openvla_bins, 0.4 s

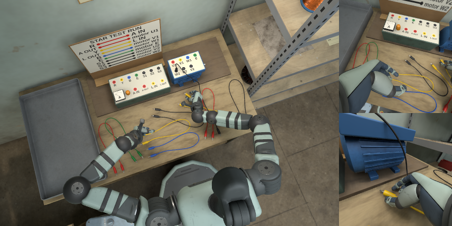R 111 -100 1503, -49 -19 85, 62 -76 18, 12, tips 14 22 105, 13 57 106, 5 37 63, -8 34 55. L -94 80 1274, 74 -2 67, 66 22 -72, 17, tips 12 -19 105, 13 -60 105, 6 -37 63, -9 -34 56. Base. Camera 2268, 0 -24 -97

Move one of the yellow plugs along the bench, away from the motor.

129 129 126 128 128 128 42 127 128 127 128 128 127 128 128 128 128 128 128 128 128 128 128 128 128 55 128 128 128 128 128 128 128 128 128 128 128 128 128 128 128
